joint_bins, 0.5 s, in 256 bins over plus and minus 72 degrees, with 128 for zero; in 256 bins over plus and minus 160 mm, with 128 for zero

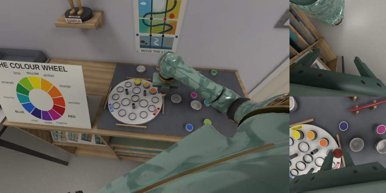R joints 16 37 -19 115 81 -133 -67, 404 -315 907, 14 -10 -98, -59 -81 0, 31. L joints -24 14 -5 108 36 -86 43, 223 275 706, 10 -2 -99, -16 99 -4, 110. Torso joints 402. Base. Head -30 55. Camera 107 -36 1428, 50 -29 -82, -50 -87 0

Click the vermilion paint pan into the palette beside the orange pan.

130 119 120 122 116 133 127 1 128 128 128 128 128 128 128 255 128 128 128 128 128 128
